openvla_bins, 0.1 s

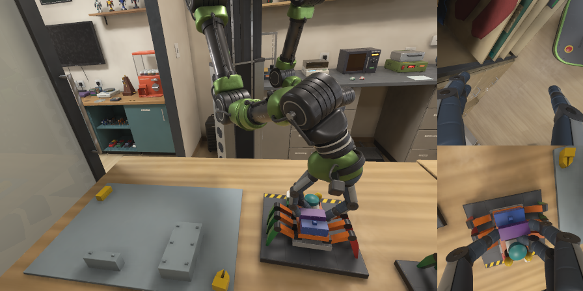R 204 138 447, -7 89 46, -95 -21 24, 33, tips 0 -23 143, 12 37 147, -12 17 144. L 511 25 932, 26 96 11, -37 0 93, 126, tips 0 75 145, 12 -74 147, -12 -74 147. Base. Camera 1312, -8 -87 -48

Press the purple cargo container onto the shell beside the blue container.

129 128 129 128 128 128 37 128 128 128 128 128 128 128 128 128 128 128 128 128 128 128 255 128 128 128 128 128 128 128 128 128 128 128 128
